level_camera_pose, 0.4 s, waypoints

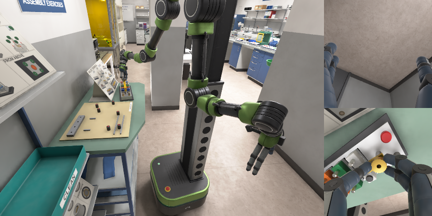R -363 548 1479, 0 100 0, 24 0 97, 18, tips 0 -18 146, 12 17 147, -12 17 147. L 399 479 430, 6 100 -4, 81 -2 59, 126, tips 0 75 145, 12 -74 147, -12 -74 147. Base. Camera 649, 1 51 86, 100 -2 0
R409637620500600500524500597018t500500500i500500500m500500500 L600620357506600496581498559126t500500500i500500500m500500500 B500500500

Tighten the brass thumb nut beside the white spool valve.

R409637620500600500587500550000t500516493i500488495m500487494
